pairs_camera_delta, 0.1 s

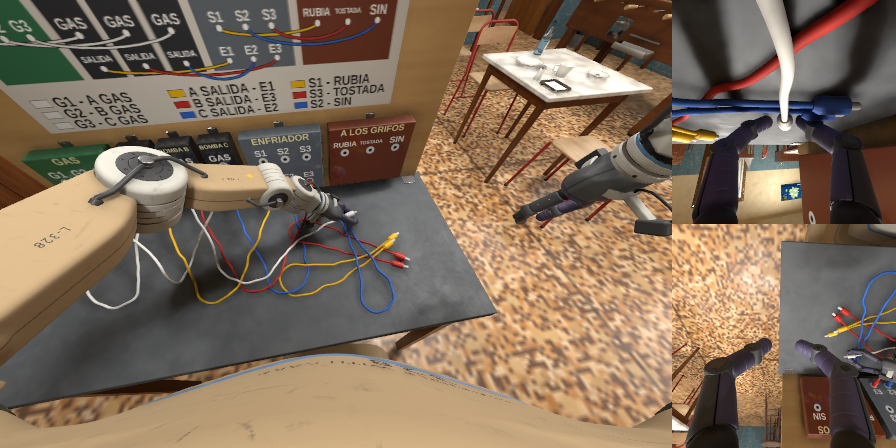R 362 -13 411, -4 41 91, -98 14 -10, 27, tips 0 -22 146, 0 21 146. L 45 -31 702, 58 15 80, -51 -70 50, 26, tips 0 22 146, 0 -21 147. Base. Head 0 54. Camera 567, 0 -58 -81

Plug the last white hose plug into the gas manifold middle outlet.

R: position x=+0 y=+0 z=+0 grip=+1 thumb thumb_x=+0 thumb_y=+0 thumb_z=+0 index index_x=+0 index_y=+0 index_z=+0 | L: position x=-4 y=+3 z=+0 rotation rx=-0.3 ry=-0.2 rz=+0.2 grip=+1 thumb thumb_x=+0 thumb_y=+1 thumb_z=-1 index index_x=+0 index_y=-1 index_z=+0 | base forward=+0 left=+0 turn_left=+0.0 | head pan=-0.1 tilt=-0.1
